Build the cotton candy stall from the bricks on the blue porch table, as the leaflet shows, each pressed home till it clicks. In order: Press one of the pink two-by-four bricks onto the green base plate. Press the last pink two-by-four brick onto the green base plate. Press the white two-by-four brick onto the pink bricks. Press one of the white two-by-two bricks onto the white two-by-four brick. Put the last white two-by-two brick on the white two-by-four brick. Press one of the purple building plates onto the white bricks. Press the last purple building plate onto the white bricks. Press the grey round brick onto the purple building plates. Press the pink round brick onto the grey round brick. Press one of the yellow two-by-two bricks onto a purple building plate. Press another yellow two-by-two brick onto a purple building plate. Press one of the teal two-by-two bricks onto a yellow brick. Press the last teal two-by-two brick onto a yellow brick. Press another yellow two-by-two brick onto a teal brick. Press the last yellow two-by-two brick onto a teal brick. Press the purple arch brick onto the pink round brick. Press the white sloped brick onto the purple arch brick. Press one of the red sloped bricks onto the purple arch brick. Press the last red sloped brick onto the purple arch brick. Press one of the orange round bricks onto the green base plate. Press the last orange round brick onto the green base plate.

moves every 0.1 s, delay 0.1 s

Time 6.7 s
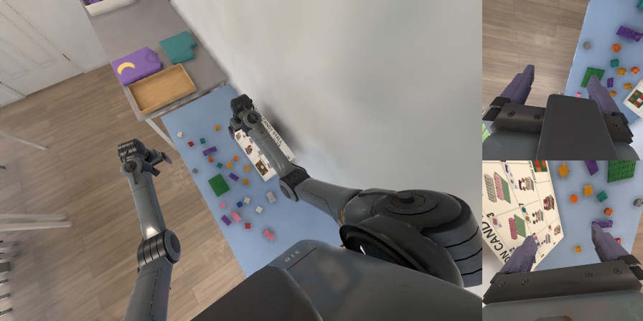C571 R504686354500600500415500448094e552642278 L405691309500600500585500553094e444633227

hold
B501500502
B502499509
B503499518
B505498526
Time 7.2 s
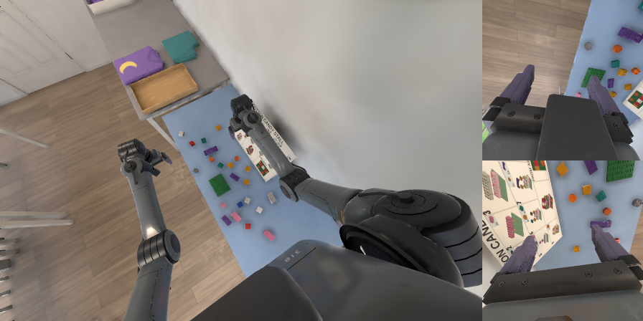C571 R503686354500600500415500447094e552642278 L404691308500600500585500553094e444633227

B508498534
B509497542
B511497549
B512497555
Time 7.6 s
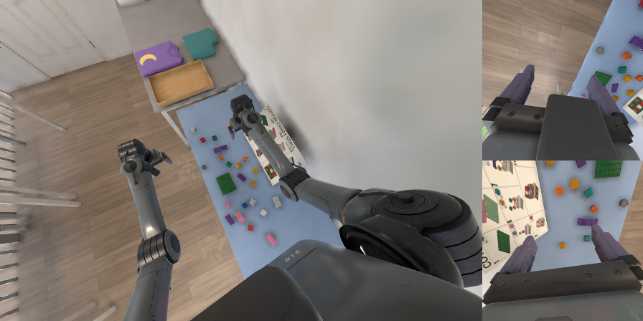C571 R496687346500600500417500445094e548643270 L398692298500600500583500555094e441634219

B513496561
B514496567
B516496571
B516496575
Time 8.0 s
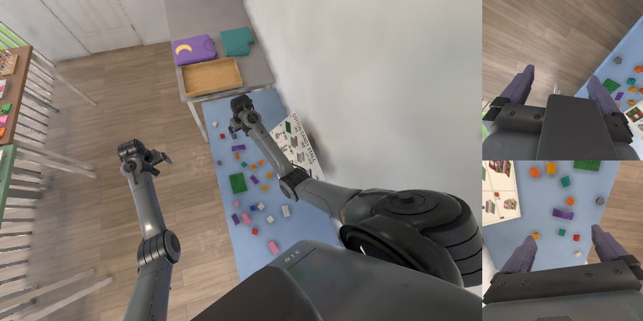C571 R495685353500600500417500444094e548641277 L397690304500600500583500556094e441632225

B517496577
B517496579
B517495580
B517495579
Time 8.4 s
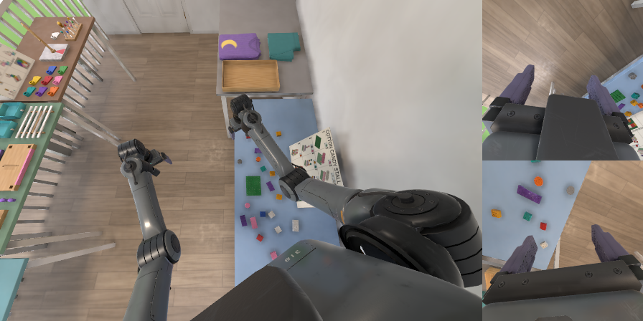C571 R495685351500600500417500444094e549641276 L397690302500600500583500556094e441633224

B517496578
B517496576
B516496573
B515496569
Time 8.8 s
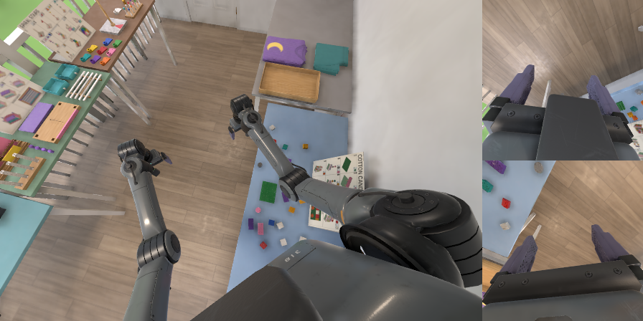C571 R492688353500600500416500445094e545644276 L394693305500600500584500555094e437635226

B514496565
B513496560
B511497553
B510497546
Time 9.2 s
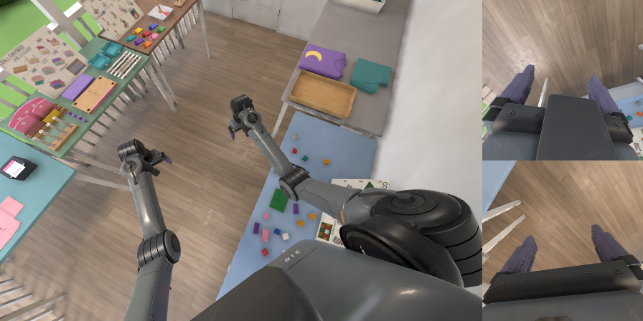C571 R495688353500600500416500446094e547644277 L397693306500600500584500555094e439635226

B508497539
B506498531
B505499523
B503499514
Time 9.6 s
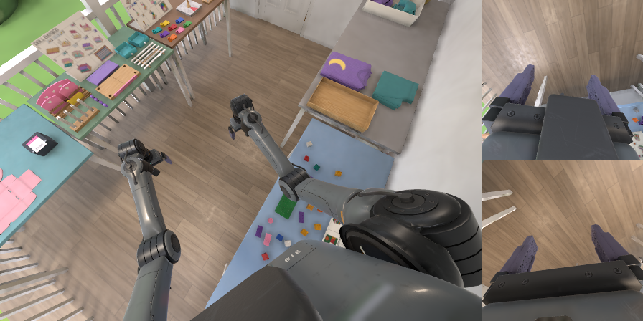C571 R496688350500600500416500446094e547644275 L398692304500600500584500554094e439635224

B501499506
hold
hold
hold
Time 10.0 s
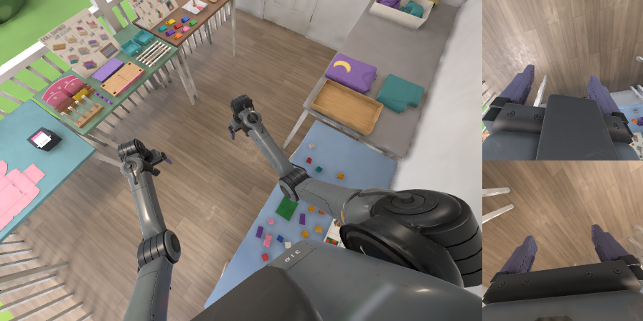C571 R498688350500600500415500447094e547644275 L399692305500600500585500553094e439635224

L500500500
hold
R498498500502498499500
R494497500504495498500
R491496499505493498500
R489494498506491497500
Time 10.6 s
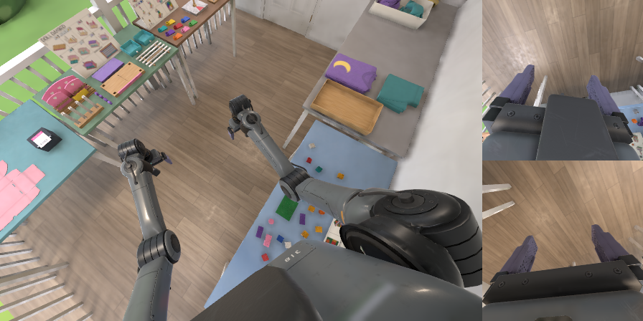C571 R497687350501600503418503444094e547644275 L399692305500600500584500554094e439635224

R486494496508488496500
R482494493509485496500
R480495488510483496500
R477497483510481496500
